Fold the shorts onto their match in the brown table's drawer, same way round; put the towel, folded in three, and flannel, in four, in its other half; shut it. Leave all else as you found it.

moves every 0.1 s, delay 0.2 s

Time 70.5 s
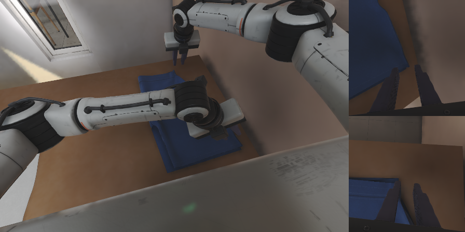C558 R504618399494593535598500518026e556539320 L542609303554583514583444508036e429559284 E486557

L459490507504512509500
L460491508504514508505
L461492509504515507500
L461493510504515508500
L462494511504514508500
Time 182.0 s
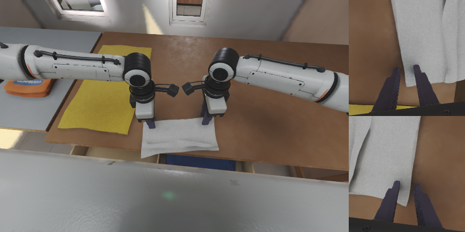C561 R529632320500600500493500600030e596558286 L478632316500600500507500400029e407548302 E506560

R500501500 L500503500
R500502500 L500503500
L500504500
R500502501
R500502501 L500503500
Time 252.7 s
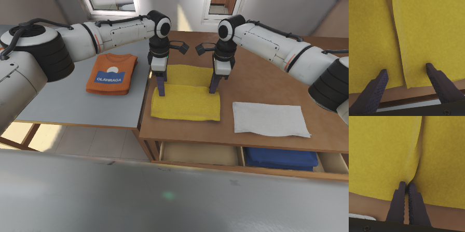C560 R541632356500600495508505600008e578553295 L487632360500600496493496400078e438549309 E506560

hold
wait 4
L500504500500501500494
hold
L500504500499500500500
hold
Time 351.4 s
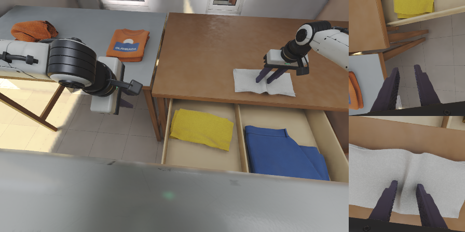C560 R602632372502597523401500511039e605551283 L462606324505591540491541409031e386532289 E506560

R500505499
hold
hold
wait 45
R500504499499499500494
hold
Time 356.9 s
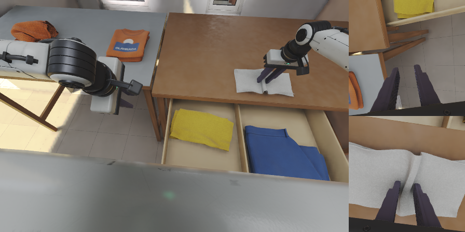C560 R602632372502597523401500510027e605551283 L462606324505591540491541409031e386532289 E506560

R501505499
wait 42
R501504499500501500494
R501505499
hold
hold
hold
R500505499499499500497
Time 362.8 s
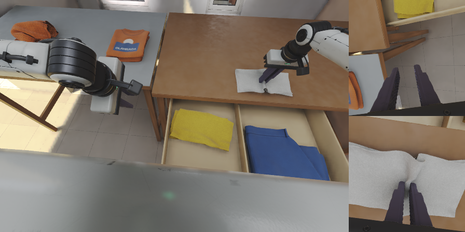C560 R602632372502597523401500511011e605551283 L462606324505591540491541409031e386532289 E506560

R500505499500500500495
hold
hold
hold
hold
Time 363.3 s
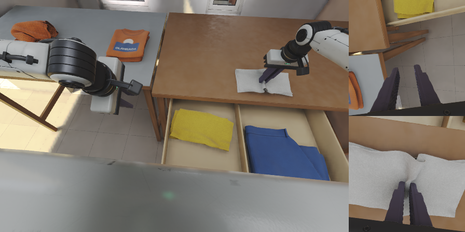C560 R602632372502597523401500511011e605551283 L462606324505591540491541409031e386532289 E506560

hold
R501499499
R500492498499500500500
R500481499
R500471500
R500468499
R499466499499500500500
R499464498
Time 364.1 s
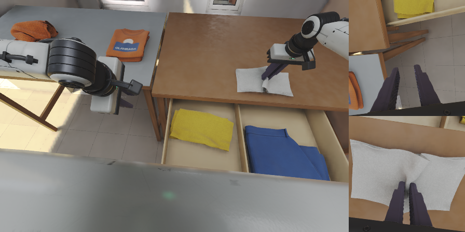C561 R602623371502597523401500511010e608546282 L462606324505591540491540409031e386532289 E506560

R498463498
R496463497
R494465496e504483498
R493475494e505485496
R491485492e505493496
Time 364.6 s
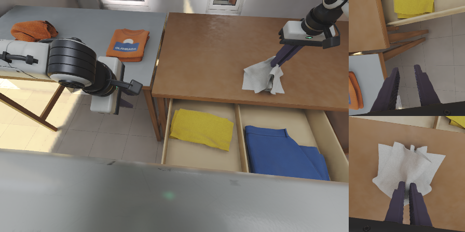C561 R600601370502598522401500511010e611538281 L462606324505591540491540409031e386532289 E506560

R486493489e506497495
R482496487
R476497483
R471497480
R469498478
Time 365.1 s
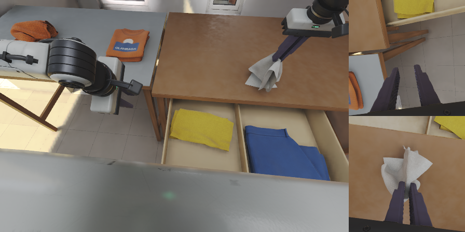C561 R593597364503598522401500511010e614535277 L462606324505591540491540409031e386531289 E506560

R467498477
R467499476
R467499476
R468500478
R470500479499500500500
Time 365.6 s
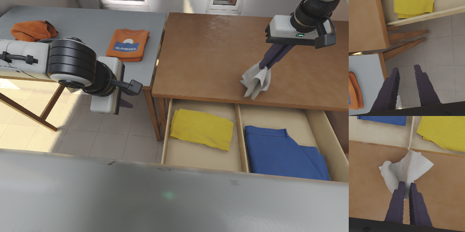C561 R576596352503597522401500511010e617536275 L462606324505591540491540409031e386532289 E506560

R471501480e497496504
R472501480e496496504
R472501481
R472502481
R473503481
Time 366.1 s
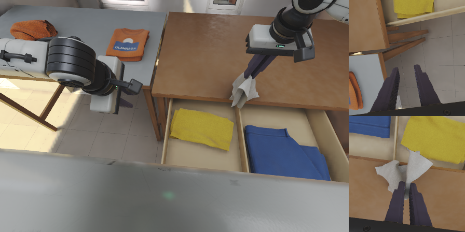C561 R560595340503598522401501511010e615534277 L462605324505591540491540409031e386531289 E506560

R473504481
R472504480
R472505480
R472505481
R473506481
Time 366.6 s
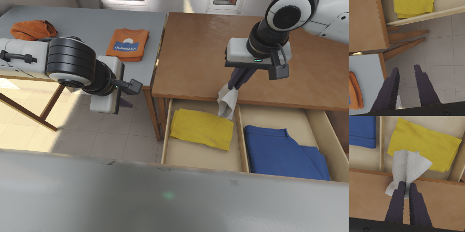C561 R545597330503598522401501511010e609536282 L462605324505591540491540409031e386531289 E506560

R473506481
R473507481
R472507481
R473507481
R477507484
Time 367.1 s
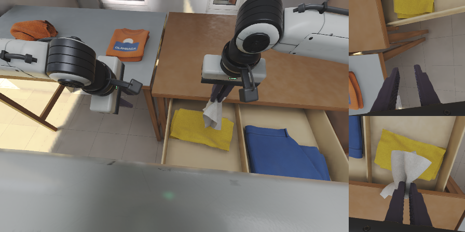C561 R530600319503598522401501511010e600538288 L462605324505591540491540409031e386531289 E506560

R482506487
R487504491
R491503494
hold
R499500499
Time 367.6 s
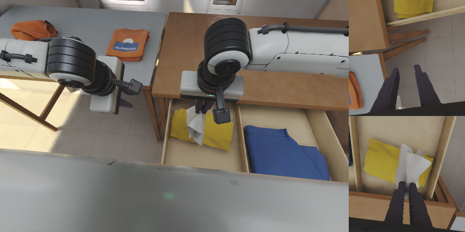C561 R520603312503598521401501511010e593540292 L462605324505591540491540409031e386531289 E506560

hold
hold
hold
hold
hold
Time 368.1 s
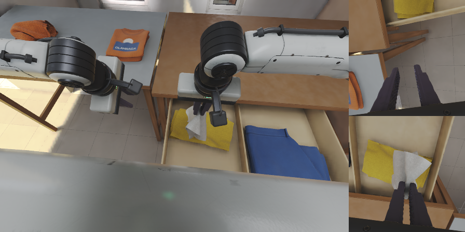C561 R519604312503598521401500511010e592540292 L462605324505591540491540409031e386531289 E506560

hold
hold
hold
hold
hold
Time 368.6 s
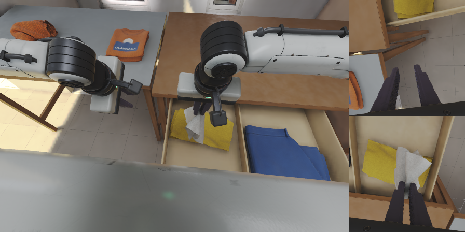C561 R519604312503598521401500511010e592540292 L462605324505591540491540409031e385531289 E506560

hold
hold
hold
hold
hold
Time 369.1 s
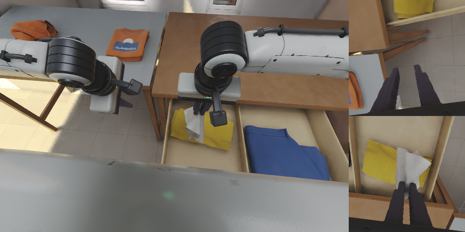C561 R519604312503598521401500511010e592540292 L462605324505591540491540409031e385531289 E506560

hold
hold
hold
hold
hold
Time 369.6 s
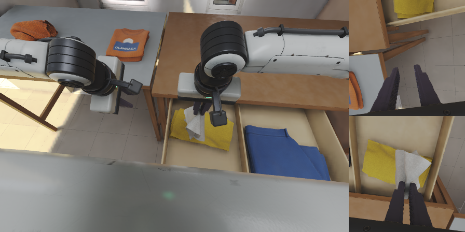C561 R519604312503598521401500511010e592540292 L462605324505591540491540409031e386531289 E506560

hold
hold
hold
hold
hold
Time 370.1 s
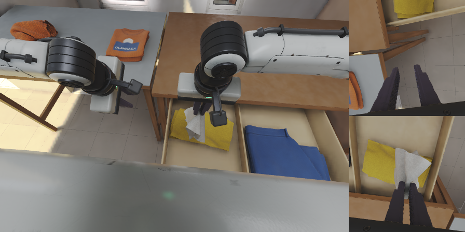C561 R519604312503598521401500511010e592540292 L462605324505591540491540409031e386531289 E506560

hold
hold
hold
hold
hold
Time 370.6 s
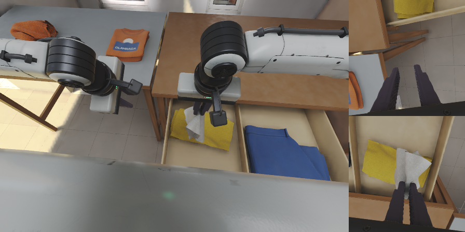C561 R519604312503598521401500511010e592540292 L462605324505591540491540409031e386531289 E506560

hold
hold
hold
hold
hold
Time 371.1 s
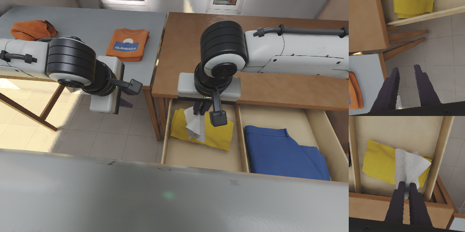C561 R519604312503598521401500511010e592540292 L462605324505591540491540409031e386531289 E506560

hold
hold
hold
hold
hold
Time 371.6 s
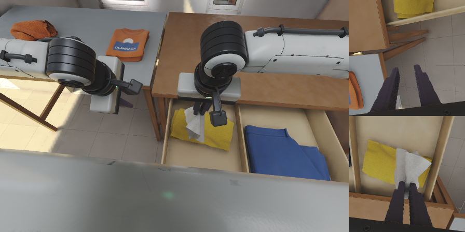C561 R519604312503598521401500511010e592540292 L462605324505591540491540409031e386531289 E506560

hold
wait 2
B493500500
B480500500
B464500500
B453500500
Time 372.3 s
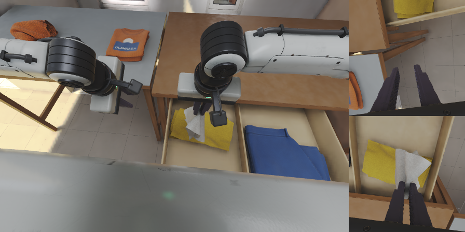C561 R519604311503598521401500511010e592540290 L462606324505592540491540409031e385531286 E506560

B449500500
B453500499
B464500499
B480500500
hold
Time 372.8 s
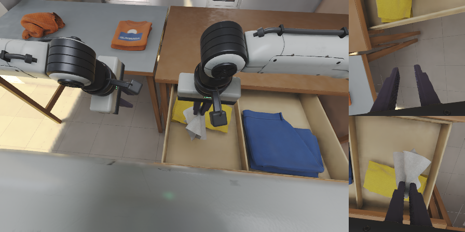C560 R519603312503598522401500511010e592540291 L462605324505591540491541409031e385531288 E506560

hold
hold
hold
hold
hold
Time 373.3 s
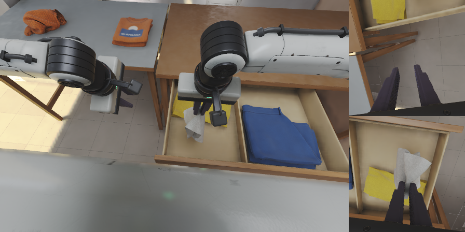C561 R519603312503598521401500511010e592540292 L462605324505591540491540409031e385531289 E506560

hold
hold
hold
hold
hold
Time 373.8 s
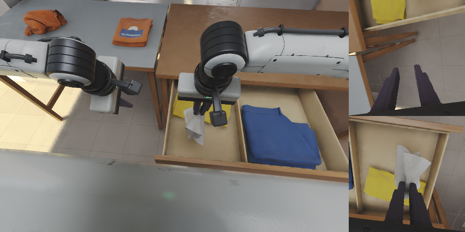C561 R519604312503598521401500511010e592540292 L462605324505591540491540409031e385531289 E506560

hold
hold
hold
hold
hold
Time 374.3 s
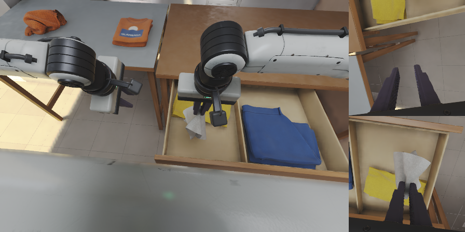C561 R519604312503598521401500511010e592540292 L462605324505591540491540409031e386531289 E506560

hold
hold
hold
hold
hold
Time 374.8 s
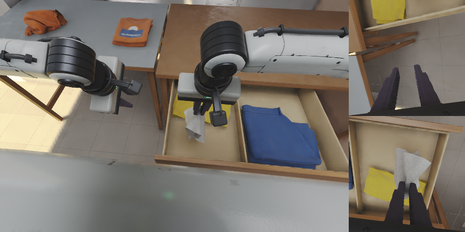C561 R519604312503598521401500511010e592540292 L462605324505591540491540409031e386531289 E506560

hold
hold
hold
hold
hold
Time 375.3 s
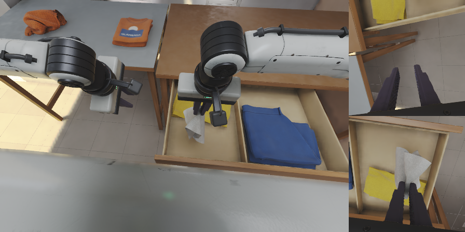C561 R519604312503598521401500511010e592540292 L462605324505591540491540409031e386531289 E506560

hold
hold
hold
hold
hold
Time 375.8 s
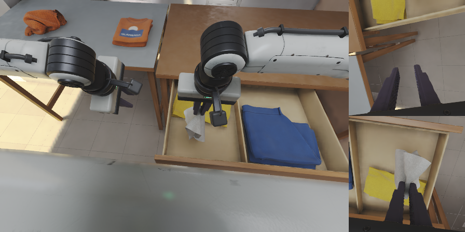C561 R519604312503598521401500511010e592540292 L462605324505591540491540409031e386531289 E506560

hold
hold
hold
hold
hold
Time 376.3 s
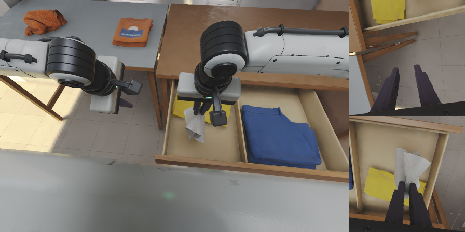C561 R519604312503598521401500511010e592540292 L462605324505591540491540409031e386531289 E506560

hold
hold
hold
hold
hold
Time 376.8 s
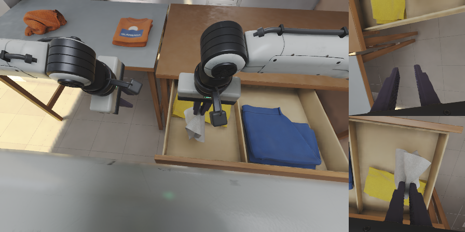C561 R519604312503598521401500511010e592540292 L462605324505591540491540409031e386531289 E506560

hold
hold
hold
hold
hold
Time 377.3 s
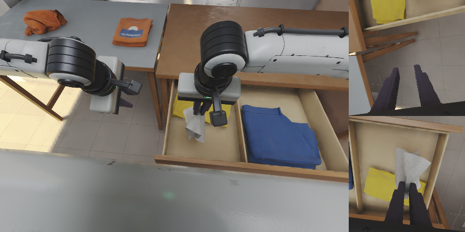C561 R519604312503598521401500511010e592540292 L462605324505591540491540409031e386531289 E506560

R497503500
R493506501
R489510501
R487513502
R486516501501500500500
